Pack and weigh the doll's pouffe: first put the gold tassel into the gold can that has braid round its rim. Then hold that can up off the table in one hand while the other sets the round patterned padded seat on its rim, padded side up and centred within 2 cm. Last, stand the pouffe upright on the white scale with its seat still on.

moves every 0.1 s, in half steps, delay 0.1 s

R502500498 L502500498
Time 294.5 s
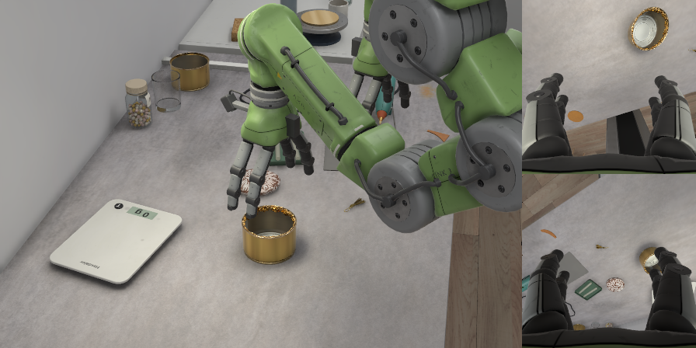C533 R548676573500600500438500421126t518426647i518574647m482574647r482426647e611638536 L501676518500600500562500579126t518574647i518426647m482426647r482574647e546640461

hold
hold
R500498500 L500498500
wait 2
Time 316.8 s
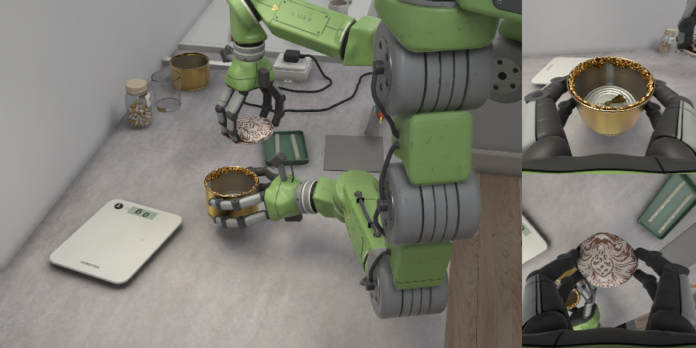C533 R491696602499600500576500565077t519451647i518544647m482546646r482449646e559637565 L481714566413526542544500590092t518557647i518448647m482447647r482557647e546681463

R471470399498462498500t500510500i500481498m500480498r500525498
R469488393498462498500i500484498m500483498r500522498
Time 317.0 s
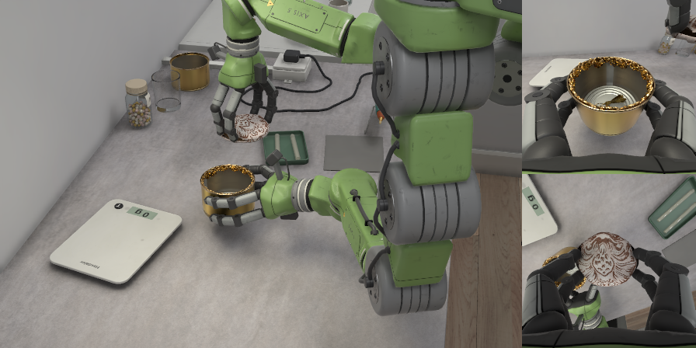C533 R488691592500600501566500575074t519453647i518542646m482544647r482451647e559635561 L480714566413526543544500590092t518557647i518448647m482447647r482557647e546681465

R469498397500462498500t500506500i500487499m500487499r500519499
R473508407500470500500t499503499i500490499m500489499r500516499
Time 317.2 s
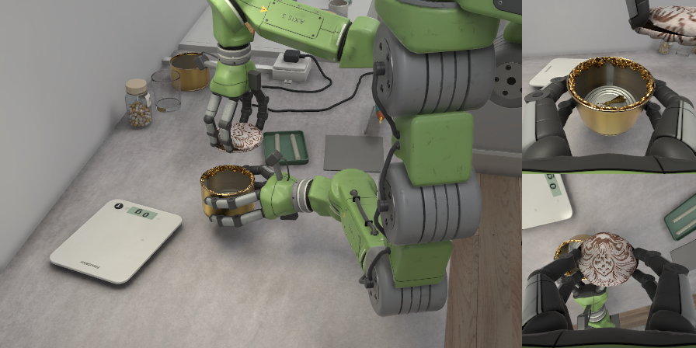C533 R484690581500600501555499583073t519453647i518542646m482544647r482451647e557634557 L480714566413526543544500590092t518557647i518448647m482447647r482557647e546681465

R478518423498480500500t499502500i500492500m500492500r500514500
R487528452498490500500t500501500i500494500m500493500r500512500
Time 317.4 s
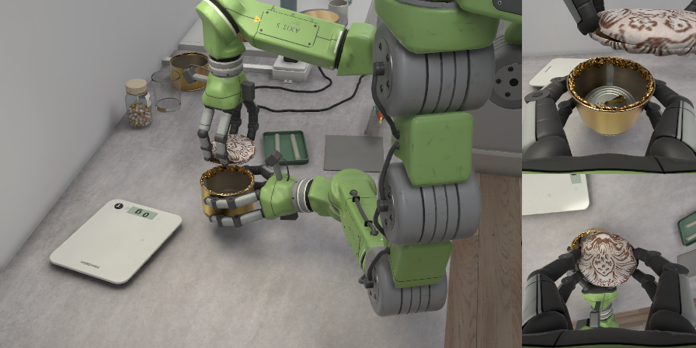C533 R481691572501600501547499588074t519453646i518543646m482544647r482451647e556634553 L480714566413526543544500590092t518557647i518448647m482447647r482557647e546681465

R495530476m500494500r500511500
R500520492t500499500i500495500m500495500r500510500
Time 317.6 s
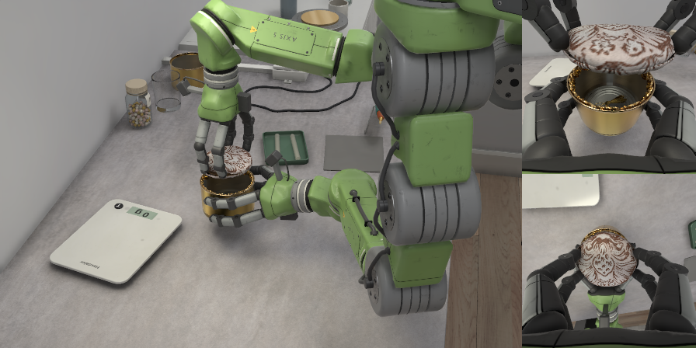C533 R480695568501600501544499590074t519453647i518543647m482545647r482451647e555635550 L480714566413526543544500590092t518557647i518448647m482447647r482557647e546681465

hold
hold
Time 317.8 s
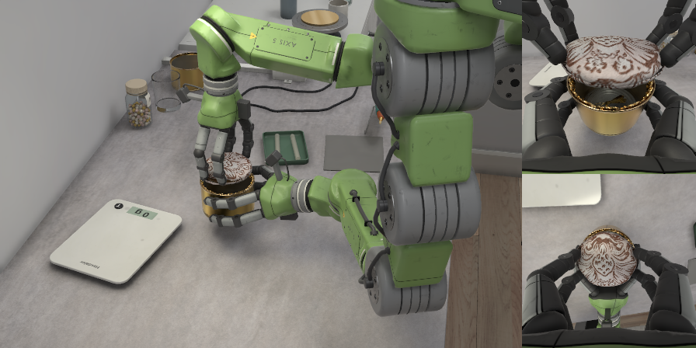C533 R480696567501600500544499590075t519452647i518543647m482545647r482451647e555637550 L480714566413526543544500590092t518557647i518448647m482447647r482557647e546681465

Rt500502500i500493500m500493500r500511500
Rt500504500i500492499m500492499r500513499
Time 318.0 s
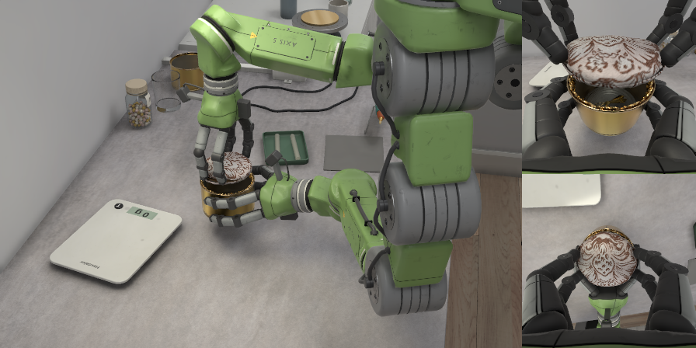C533 R480696567501600500544499590076t519451647i518543647m482545647r482451647e555637550 L480714566413526543544500590092t518557647i518448647m482447647r482557647e546681465

Ri500491499m500491499r500514499
hold
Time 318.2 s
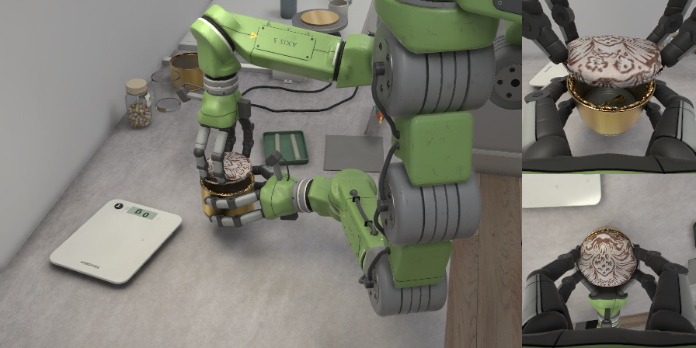C533 R480696567501600500544499590075t519452647i518543647m482545647r482451647e555637550 L480714566413526543544500590092t518557647i518448647m482447647r482557647e546681465

Ri500492500r500513500
Rt500502500i500493500m500493500r500512500
Rt500501500i500494500r500511500
R502498498m500494500
hold
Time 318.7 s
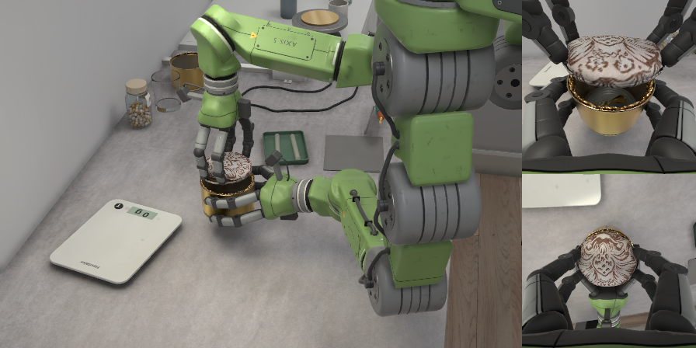C533 R480696567501600500544500590075t519452647i518543647m482545647r482451647e555637550 L480714566413526543544500590092t518557647i518448647m482447647r482557647e546681465

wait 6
Lm500518500r500476500
hold
hold
hold
hold
Rm500493500
hold
hold
hold
hold
Ri500493499
hold
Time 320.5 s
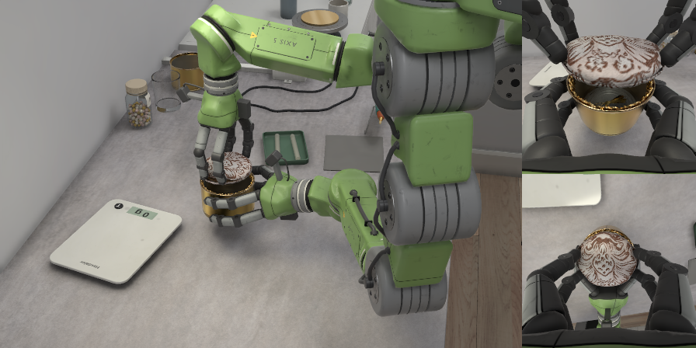C533 R480696567501600500544500590075t519452647i518543647m482545647r482451647e555637550 L480714566413526543544500590092t518556647i518448647m482447647r482556647e546681465

Rr500512500
hold
